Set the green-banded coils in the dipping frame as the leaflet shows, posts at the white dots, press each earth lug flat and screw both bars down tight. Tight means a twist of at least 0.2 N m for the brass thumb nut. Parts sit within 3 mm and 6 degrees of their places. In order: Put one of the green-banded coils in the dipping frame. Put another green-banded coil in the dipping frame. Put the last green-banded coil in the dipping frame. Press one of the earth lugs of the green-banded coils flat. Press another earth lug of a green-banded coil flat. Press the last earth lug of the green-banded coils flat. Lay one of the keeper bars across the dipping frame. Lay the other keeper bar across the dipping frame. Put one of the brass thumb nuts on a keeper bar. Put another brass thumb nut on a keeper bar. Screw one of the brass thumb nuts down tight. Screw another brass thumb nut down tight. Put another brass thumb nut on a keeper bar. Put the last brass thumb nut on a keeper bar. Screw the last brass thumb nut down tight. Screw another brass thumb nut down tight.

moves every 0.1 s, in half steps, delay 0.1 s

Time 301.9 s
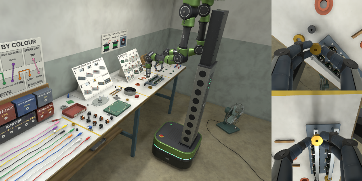C527 R586708802503600499589497455017t500481645i512515646m488514645e679629767 L552706747505599489476512596016t500517645i512483645m488484646e612629675

Ri500493497m500493498 L518508523504466505500
hold
Rt500509497m500494498
Rt500508497i500493497
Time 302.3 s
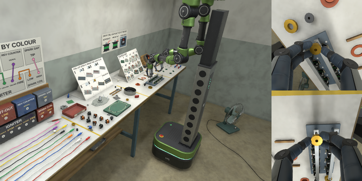C527 R586709802503600499589497455017t500481646i512515646m488515646e679629767 L556709752504600492452509587016t500517645i512483645m488484646e613629675

Ri500494498
hold
hold
R501500497501500502500t500509497i500492497m500493497 L502500499
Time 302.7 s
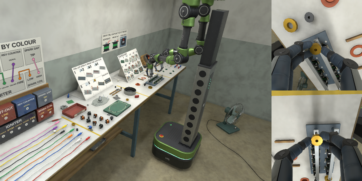C527 R586708802503600499589497455017t500481645i512515646m488515646e679629767 L556709752504600492451509587016t500517645i512483645m488484646e613629674

R501502497504498505500 L504502499503500501500
R501508497507496512500 L504506499506502504500
R503512497511494517500t500510496m500492497 L506510498509502507500
R503518497511494517500 L506514498511502506500
